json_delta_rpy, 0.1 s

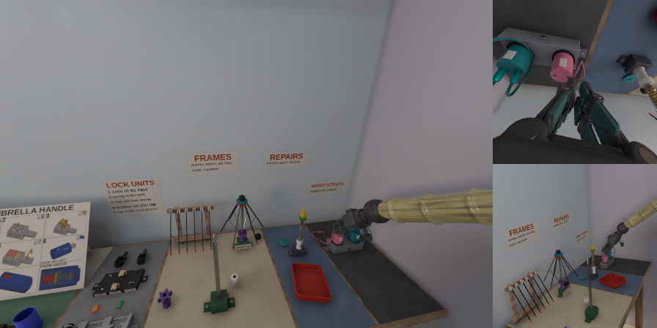R 927 -119 148, 45 39 -80, -47 87 16, 10. Base. Camera 137 35 707, 87 36 -33, 38 -92 0

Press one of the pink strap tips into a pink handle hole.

{"arm": {"position": {"x": -1.0, "y": -3.0, "z": -0.6}, "rotation": {"roll": -1.6, "pitch": -1.0, "yaw": 3.2}, "grip": 0.00}}
